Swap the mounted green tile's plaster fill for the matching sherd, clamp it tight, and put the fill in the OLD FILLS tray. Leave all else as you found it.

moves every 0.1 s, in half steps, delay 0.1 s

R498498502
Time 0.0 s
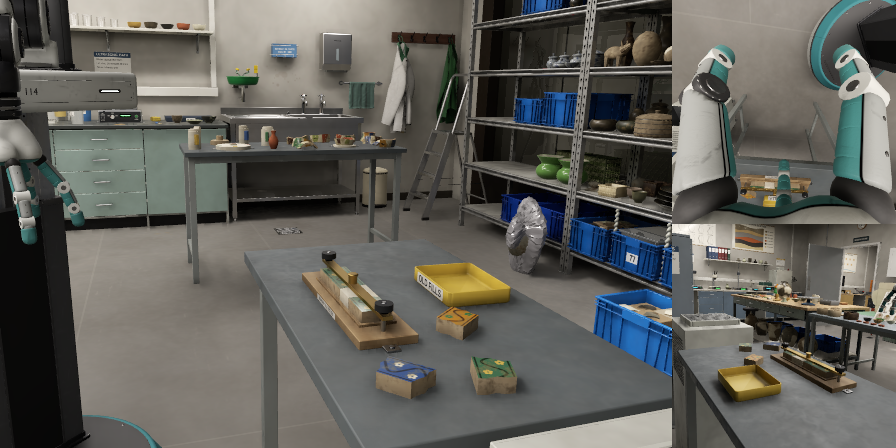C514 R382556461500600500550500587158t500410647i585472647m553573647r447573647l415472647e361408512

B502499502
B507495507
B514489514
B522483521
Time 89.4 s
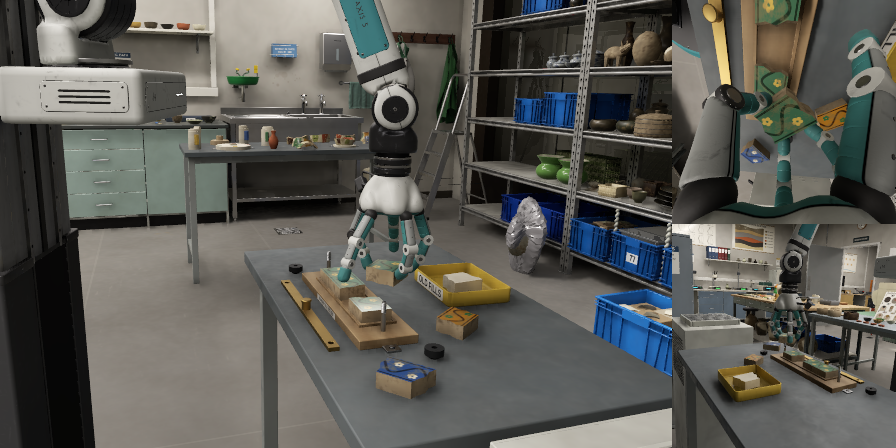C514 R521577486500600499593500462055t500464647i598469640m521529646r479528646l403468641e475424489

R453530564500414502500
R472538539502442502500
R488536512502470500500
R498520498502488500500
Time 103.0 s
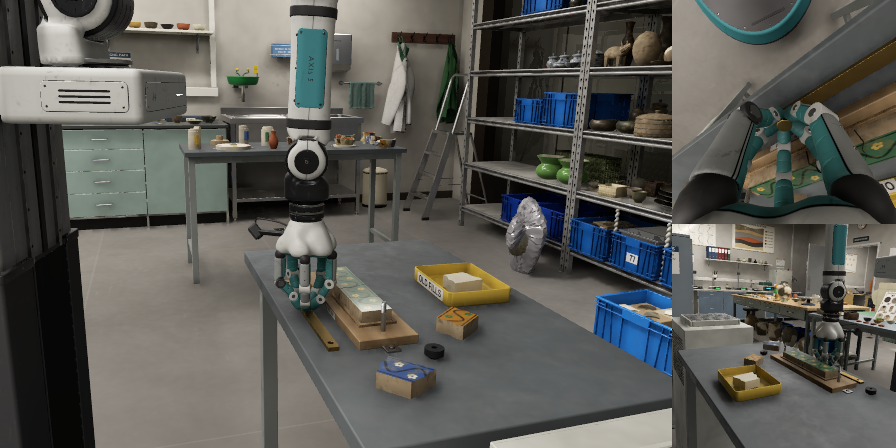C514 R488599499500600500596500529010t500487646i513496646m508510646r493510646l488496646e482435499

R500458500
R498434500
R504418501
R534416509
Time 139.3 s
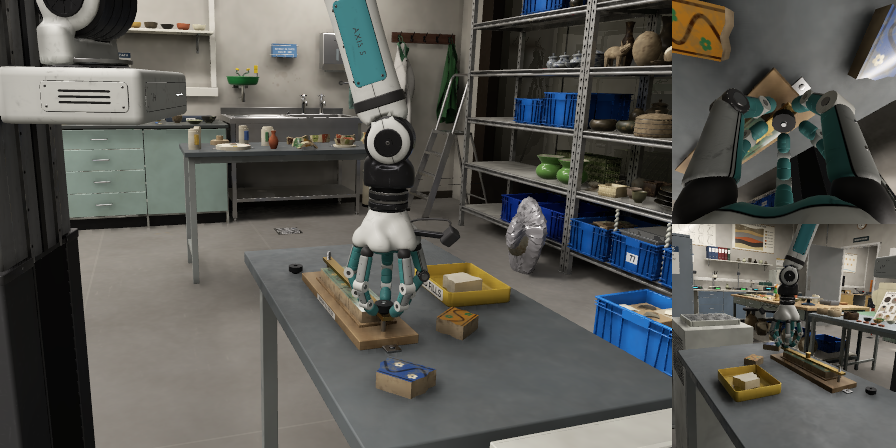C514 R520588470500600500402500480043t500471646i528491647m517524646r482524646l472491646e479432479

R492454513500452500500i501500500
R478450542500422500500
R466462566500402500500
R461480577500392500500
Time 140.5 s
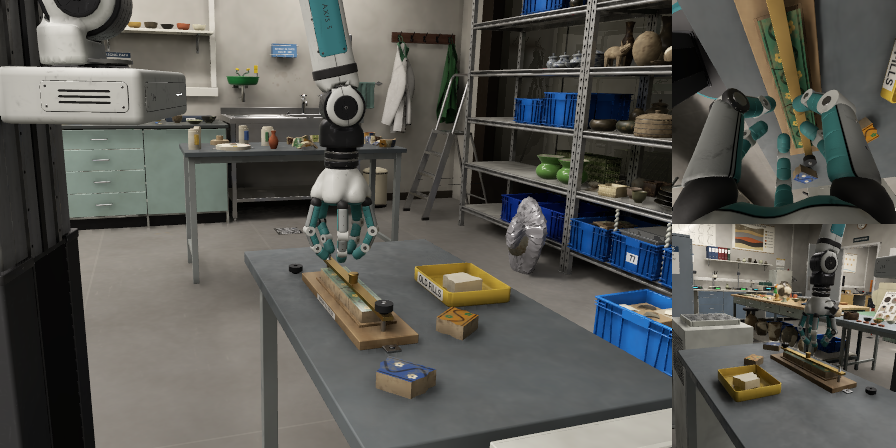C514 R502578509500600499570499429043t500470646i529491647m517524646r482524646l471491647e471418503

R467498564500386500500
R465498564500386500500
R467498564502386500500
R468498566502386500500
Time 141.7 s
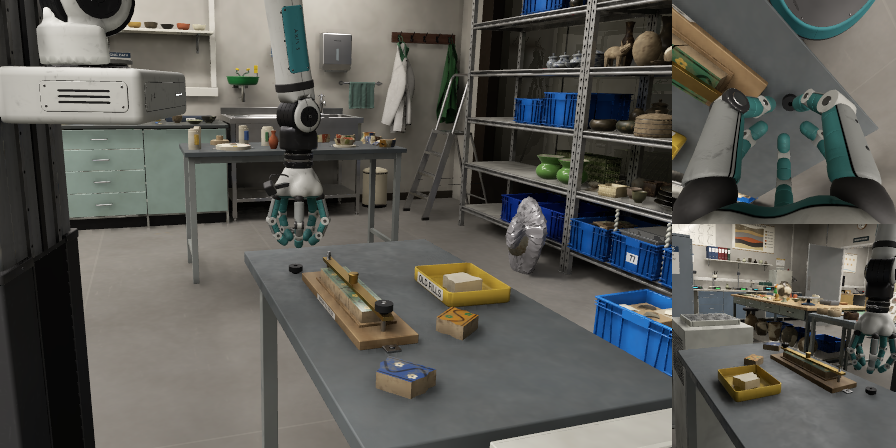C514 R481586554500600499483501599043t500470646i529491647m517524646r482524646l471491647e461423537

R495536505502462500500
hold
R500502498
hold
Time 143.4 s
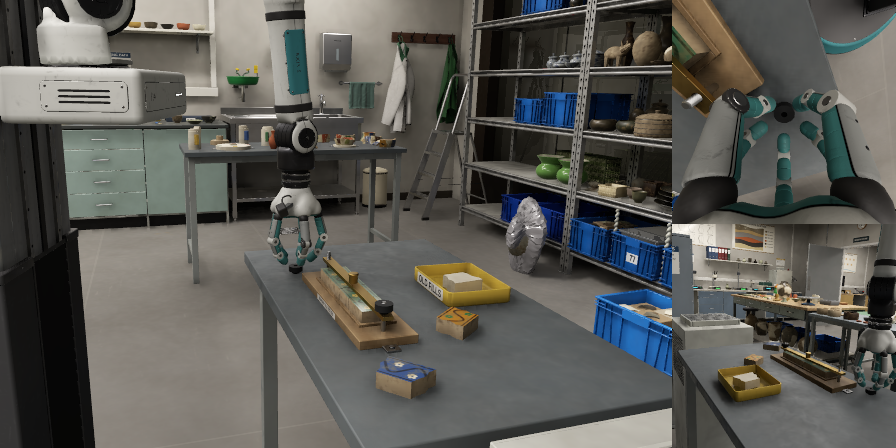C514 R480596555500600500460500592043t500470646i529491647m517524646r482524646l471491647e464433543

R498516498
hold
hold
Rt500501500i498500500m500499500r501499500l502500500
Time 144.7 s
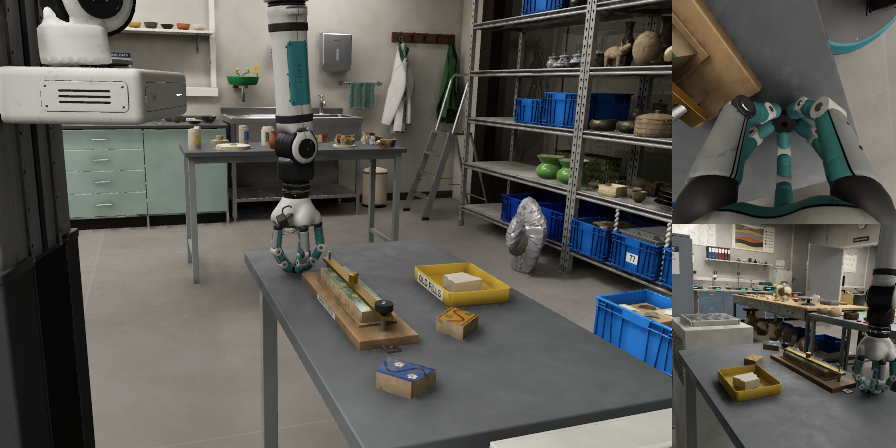C514 R480600555500600500460500592024t500481645i518494645m512517645r489516645l482494645e466437544

hold
R498478498500492500500
R500454498500476500500
R505428493500444500500
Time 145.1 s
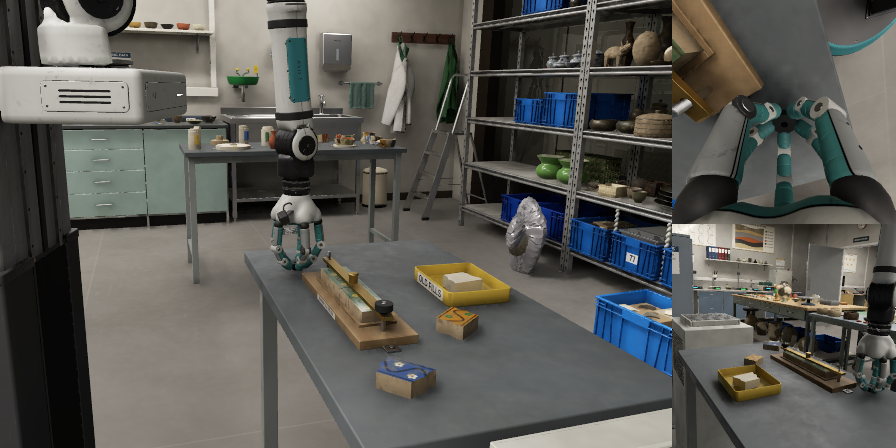C514 R480597555500600500456500590024t500481645i518494645m512517645r489516645l482494645e465436543

R514416486500416500500
R527430476500408500500
R536450468500410500500
R545470463500412500500
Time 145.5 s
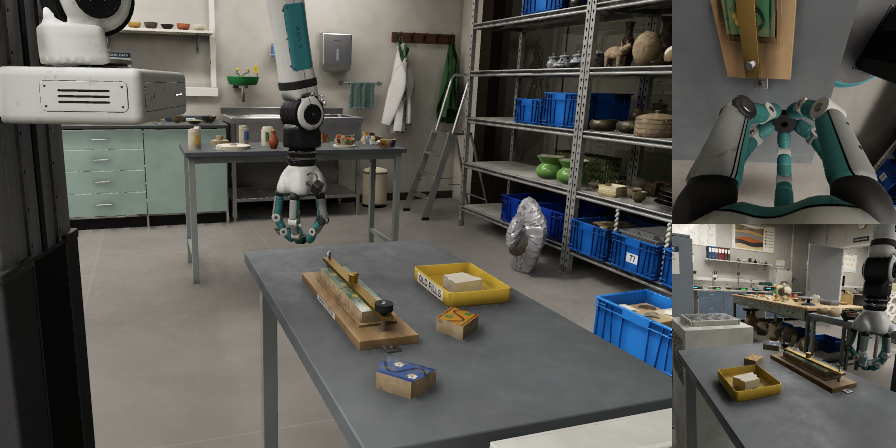C514 R486581551500600500409500542024t500481645i518494645m512517645r489516645l482494645e461421534

R554488455500414500500
R554502453500420500500
R539514466500438500500m491486492r509487492l515507492
R523522478498458500500
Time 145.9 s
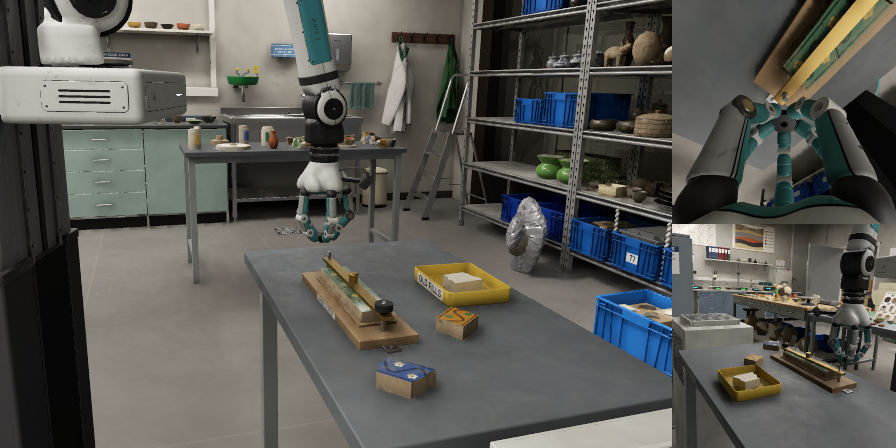C514 R496581542500600500401500486024t500481645i518494645m512517645r489516645l482494645e466422526

R509514491498478498500
R499502496500494498500
hold
R500498498
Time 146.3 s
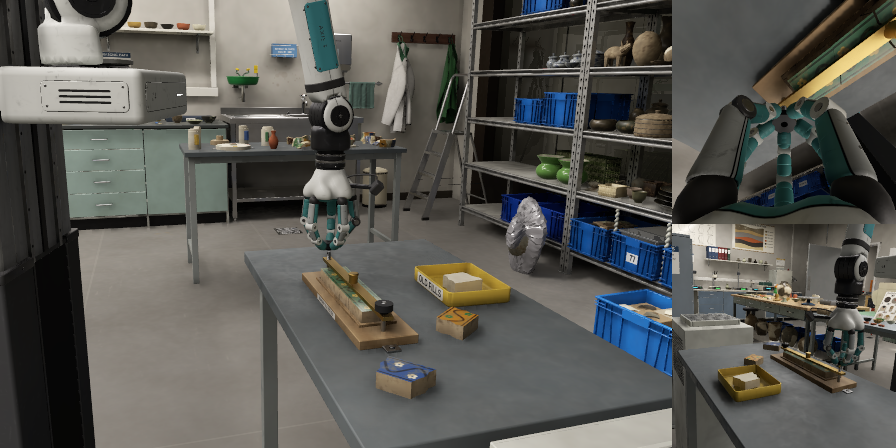C514 R498583541500600499403500477024t500481645i518494645m513516646r489516645l482494646e468424526

hold
hold
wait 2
R500500498
R500504498
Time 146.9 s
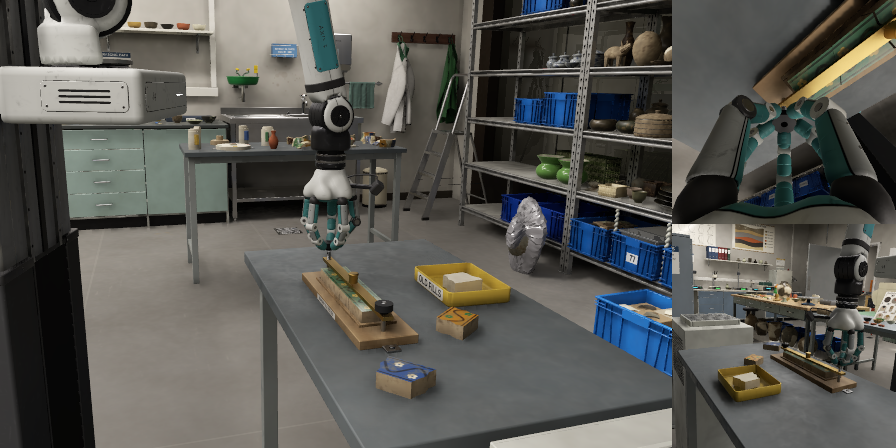C514 R498583541500600499403500477024t500481645i518494645m513516646r489516645l482494646e468424526

R500506498
R498508498m490487492l515507491
R498508498
R496510499
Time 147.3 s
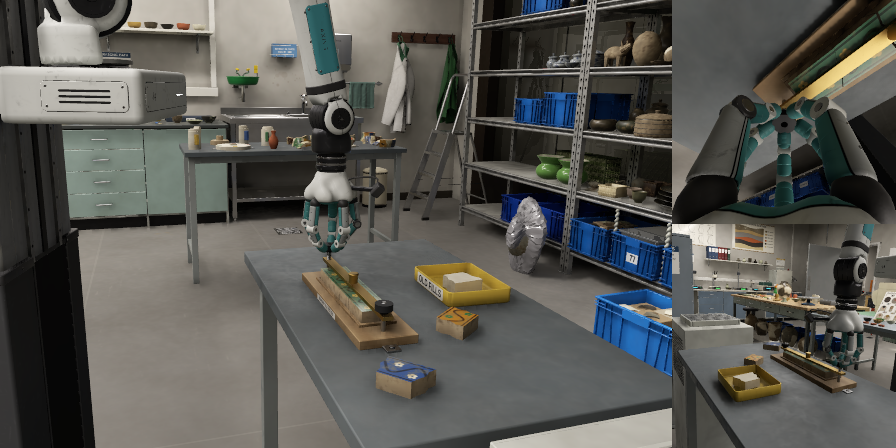C514 R498584541500600499403500477024t500481645i518494645m513516645r489516645l482494645e469425527

R498498498
hold
hold
hold
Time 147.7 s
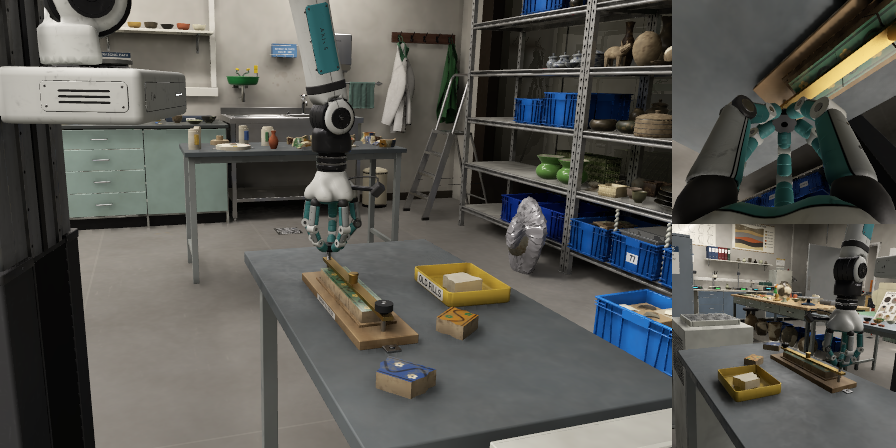C514 R498584541500600499403500477024t500481645i518494645m513517646r489516645l482494645e469425527

hold
Ri485506492m489487491
hold
R495502497
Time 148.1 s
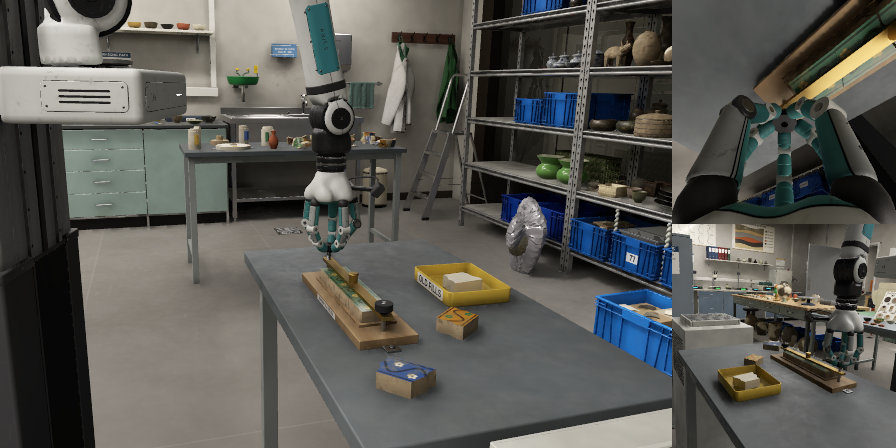C514 R498584541500600499403500477024t500481645i518494645m512517646r489516645l482494645e469425527

hold
R495502497
R498502498
hold
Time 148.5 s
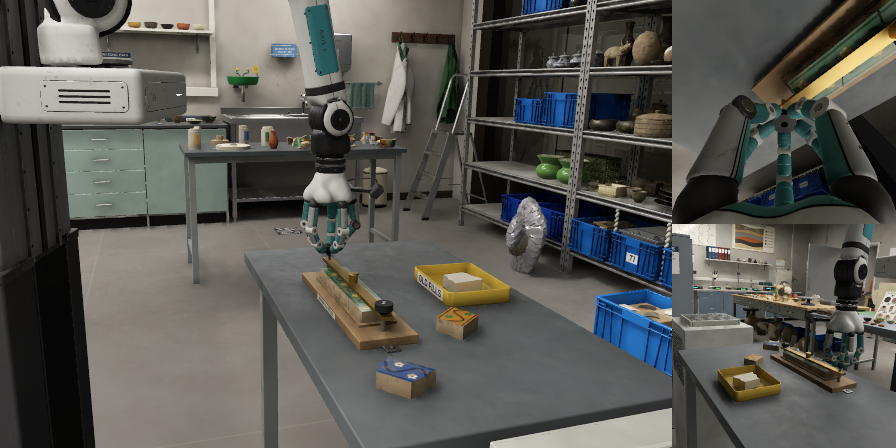C514 R498585541500600499403500477024t500481645i518495645m512517646r489516646l482494645e469425527

R498498500
R496498499
hold
Ri484505491m490486491l515508491
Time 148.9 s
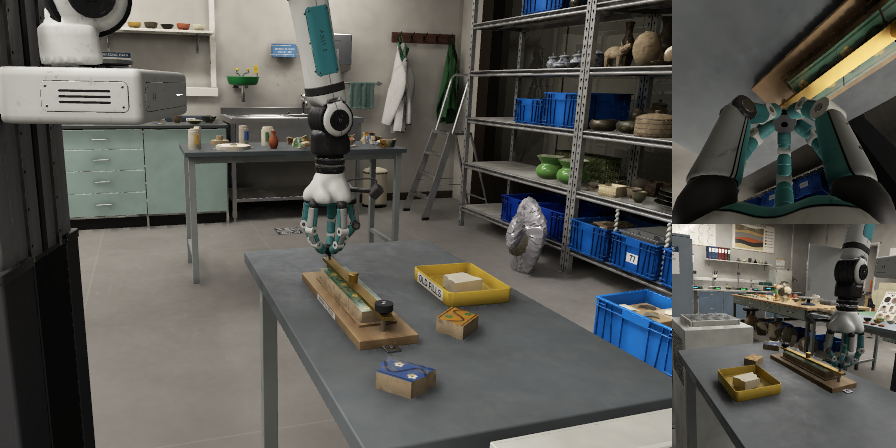C514 R498585541500600499403500477024t500481645i518495645m512517646r489516646l482494645e469426527

R497498496
hold
hold
R499498496
hold
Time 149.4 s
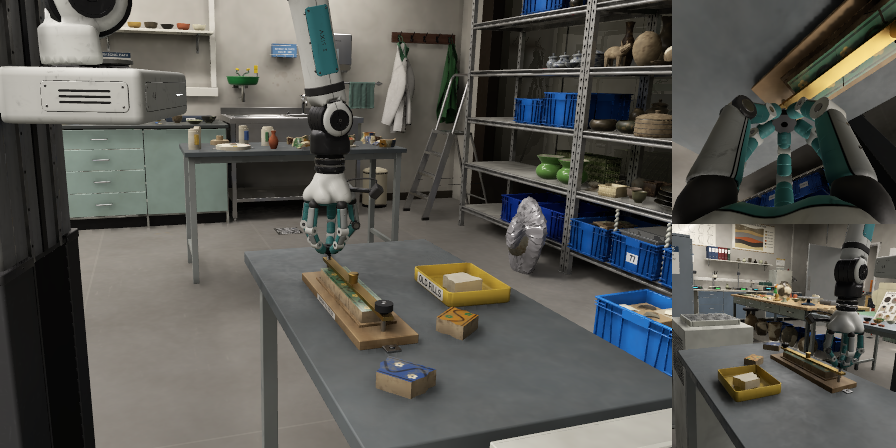C514 R498585541500600499403500477024t500481645i518495645m512517646r489516646l482494645e469426527

R498498498
hold
R498502498
R498506498
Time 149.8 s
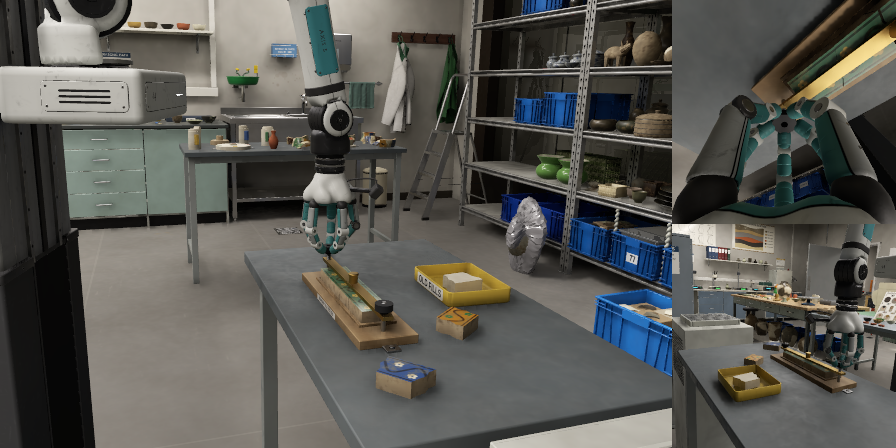C514 R498585541500600499403500477024t500481645i518495645m512517646r489516646l482494645e469426527

R498510498
R498510498
R498510498
R498508498
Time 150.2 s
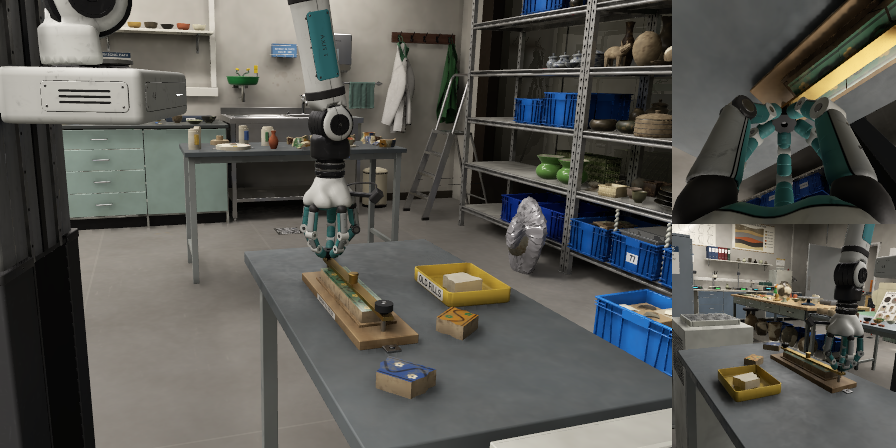C514 R498588541500600499403500477024t500481645i518494645m512517646r489516646l482494645e470428528

R497504496
hold
hold
R497504496500544500500
R497504496500588500500
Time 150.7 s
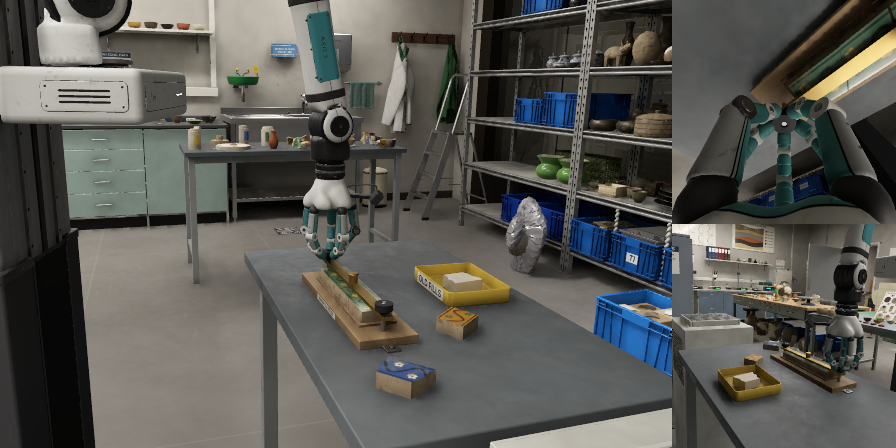C514 R498588541500600499402500481024t500481645i518494645m512517645r489516645l482494645e470428528

R496504499500604500500
R496504499500606500500
R497504496500608500500
R498504498500608500500
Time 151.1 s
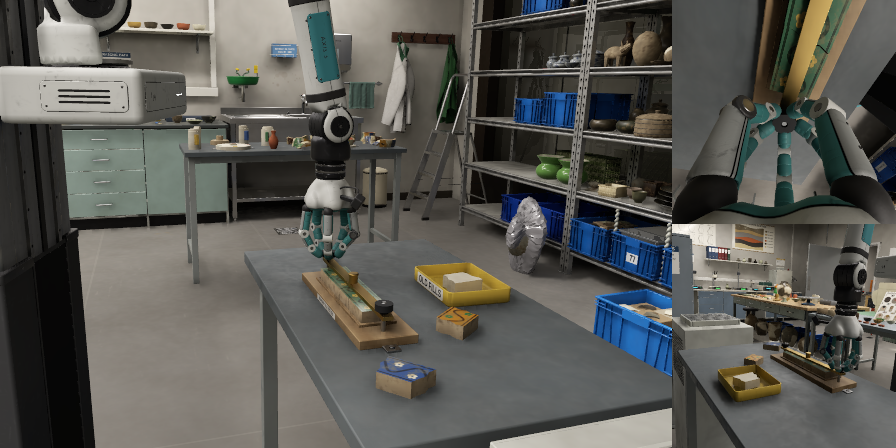C514 R498588541500600499411500546024t500481645i518494645m513516645r489516645l482494645e470428528

R498504498500606500500
R498504498500606500500
R498504498500606500500
R498504498500608500500m489487491r507486492l515507491
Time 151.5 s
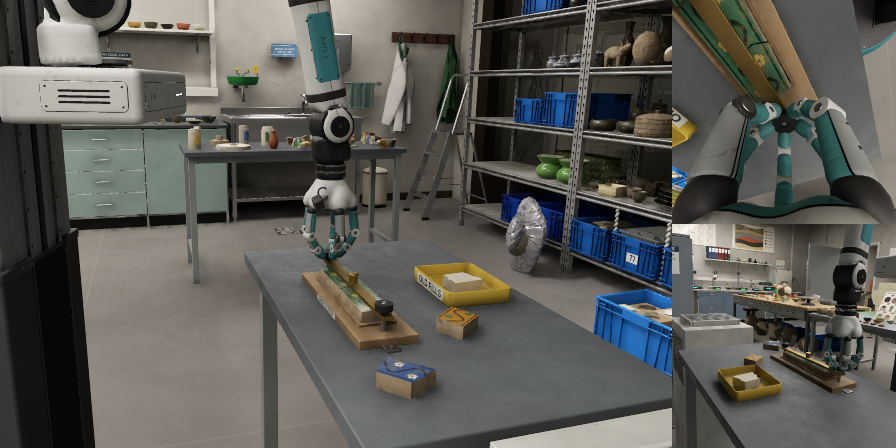C514 R498588541499600500470500596024t500481645i518494645m513516645r489516645l482494645e470428527

R498504498500608500500
R498504498500606500500
R498504498500606500500
R498504498500608498500
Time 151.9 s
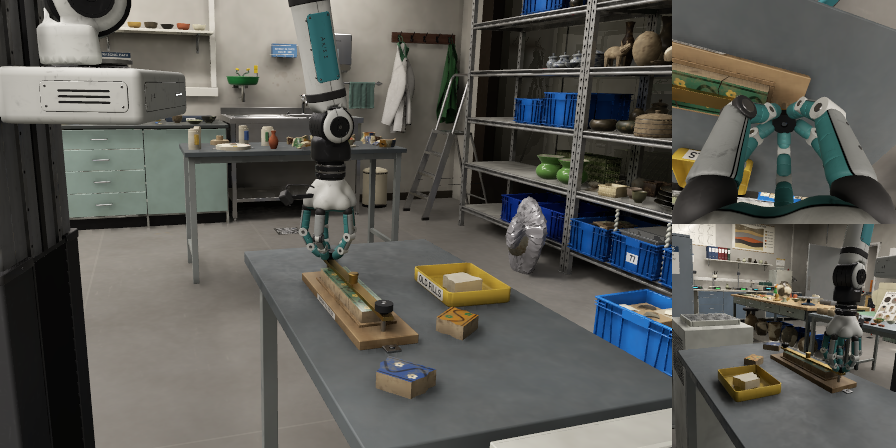C514 R498588541499600500547500588024t500481645i518494645m512517645r488516645l482494645e471428527

R498504498500608498500
R498504498502606500500
R500504498502606500500
R500504498500604500500
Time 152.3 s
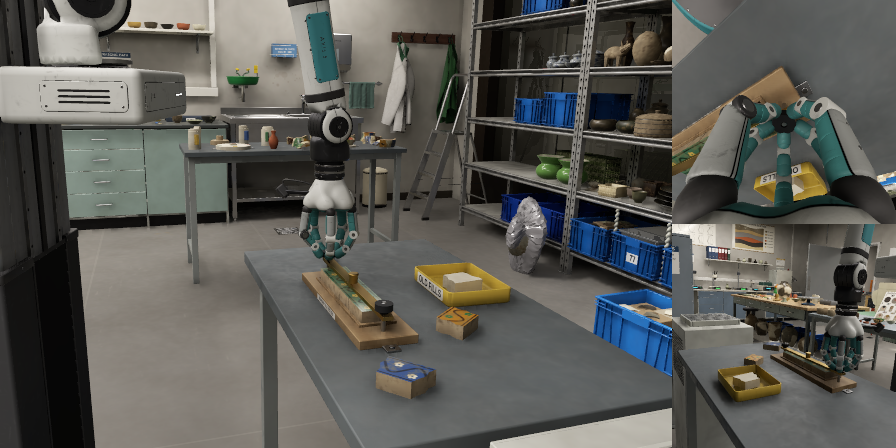C514 R498588541500600500596500528024t500481645i518494645m512517645r488516645l482494645e470428527

R500504498500602500500
R500504498500602500500
R500504498500602500500
R498504498500602500500
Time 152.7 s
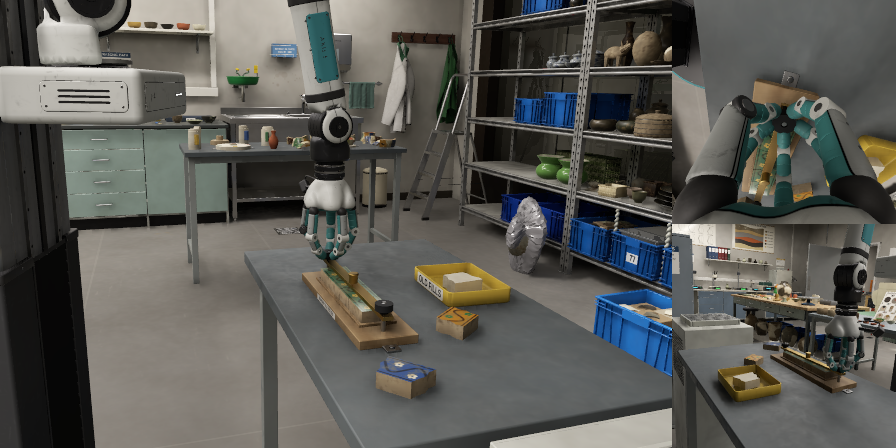C514 R498588541500600500584500446024t500481645i518494645m512517645r488516645l482494645e470428528

R497504496500602500500
R497504496500602500500
R497504496500602498500
R497504496500604498500m490487491r509487492
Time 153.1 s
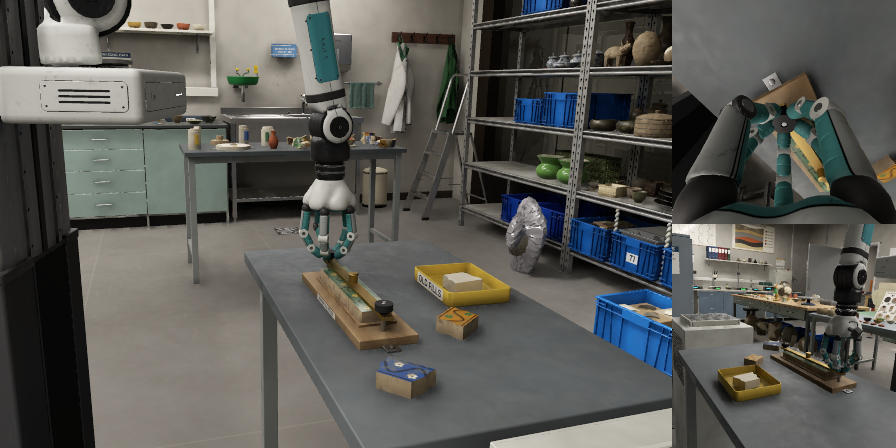C514 R498588541500600500533500406024t500481645i518494645m512517645r488516645l482494645e470428528

R497504496500606500500
R497504496500606500500t500506497i490503495m494492495r505492496l509505495
R497504496500606500500t500501499i498501499m499499499r501498499l502501499
R497504496500594500500t500499500i501500500m500501500r499500500l499500500
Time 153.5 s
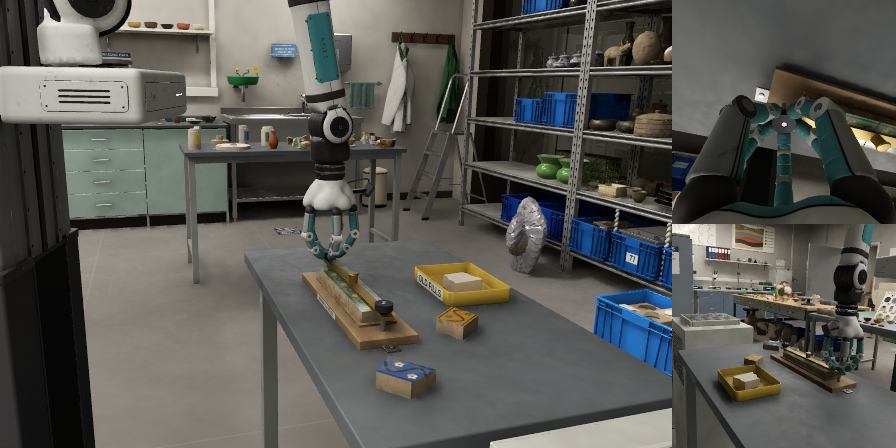C514 R498588541500600499448500414024t500480646i518494645m512517645r488516646l482494645e470428528

R497504496500554500500m500501500r499500500
R498504498500518500500t500499500i501500500m500501500r499501500l499500500
hold
Rt500496500i504499500m502503500r497503500l496499500
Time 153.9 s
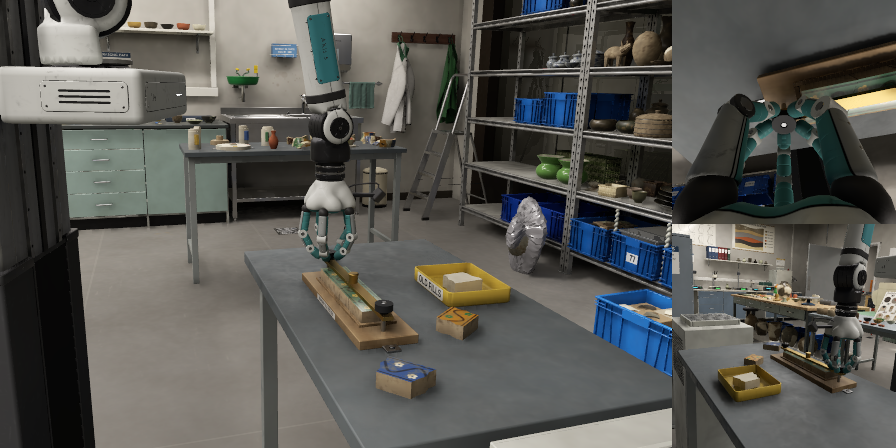C514 R498589541500600499423499437028t500478646i520493646m513518646r487517646l480493646e471429528

Rt500494500i506498500m503504500r497504500l494498500
R498498498500488500500i506498501m503504501r497504501
R500498498500448500500t500497501r498503501l496499501
R500498498502412500500
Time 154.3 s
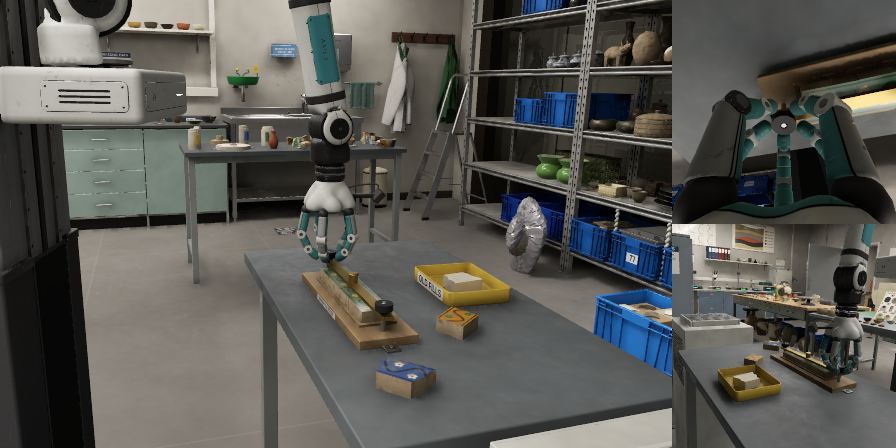C514 R497589541500600499425499434037t500473646i525492646m515521646r485520646l475492646e471429528

R498498498502396500500
R498498498500394498500
R500498498500398498500r500501500
R500498498500400500500
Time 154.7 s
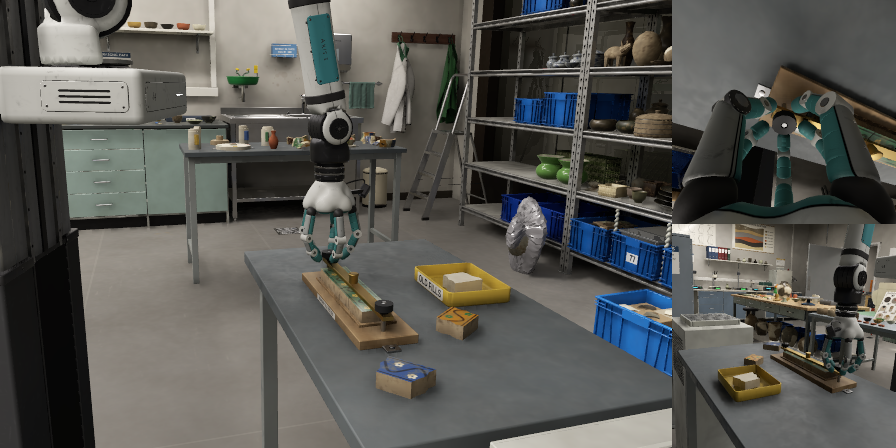C514 R498589541500600500488500401039t500472647i526491647m516522646r484522647l473491647e471429528

R500498498500400502500
R498498498500400500500
R498498498500400500500
R498498498500398500500
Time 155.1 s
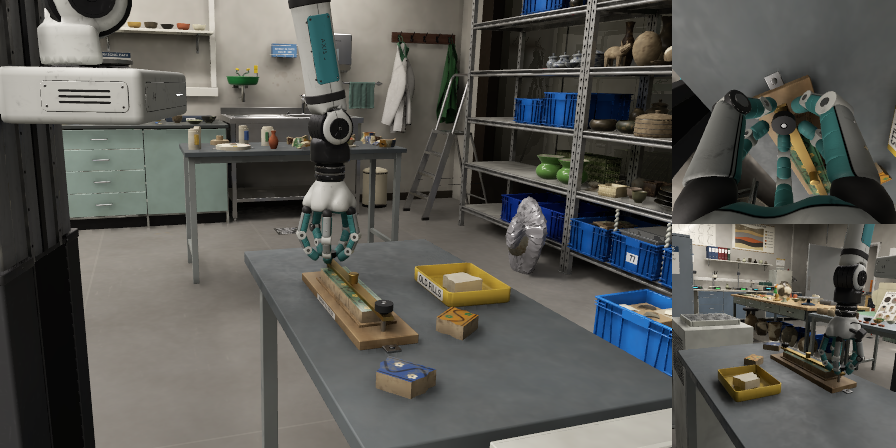C514 R498589541501600500566499425040t500472647i526491647m516522646r484523647l473491647e471429528

R500498498500398500500
R500498498500400500500
R498498498500400500500
R498498498500398500500
